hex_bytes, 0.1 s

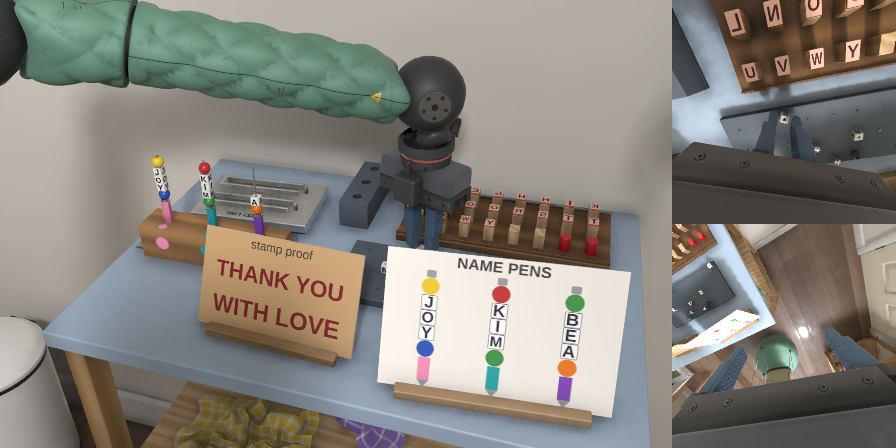R 357 225 442, 0 100 0, 85 0 -52, 110. L 99 516 763, 0 100 0, 73 0 -68, 19. Camera 553, -2 54 84, 100 3 0

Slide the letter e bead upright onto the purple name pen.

8008008008008008000007FF803808800800800D38
